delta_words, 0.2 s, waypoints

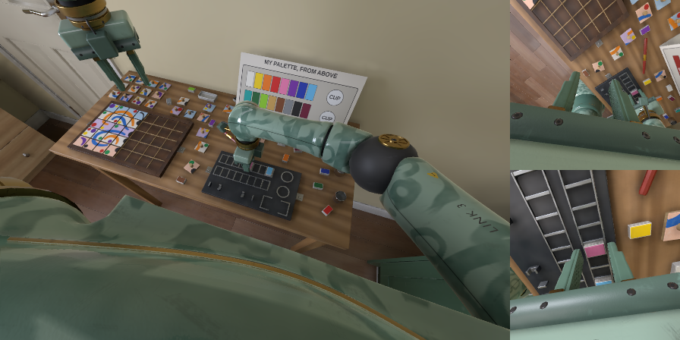R -20 547 316, 1 100 1, 31 -1 95, 37. L -284 287 384, 0 100 -1, 93 0 37, 44. Base. Camera 584, 0 88 47, 100 0 0

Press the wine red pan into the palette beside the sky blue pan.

R right 11 up 10 away 5 cw 5 close 1 L right 0
